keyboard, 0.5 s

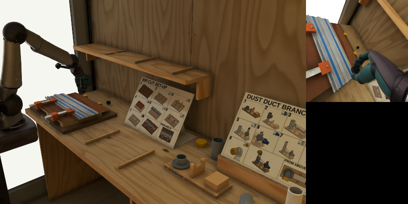R -421 606 1698, 0 100 0, 24 0 97, 24, tips 15 26 124, 24 64 125, 7 65 125, -10 43 56, -22 42 51. Base. Camera 811, 0 37 93, 100 1 0

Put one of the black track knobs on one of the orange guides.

> a40 f4 w23 q20 x15
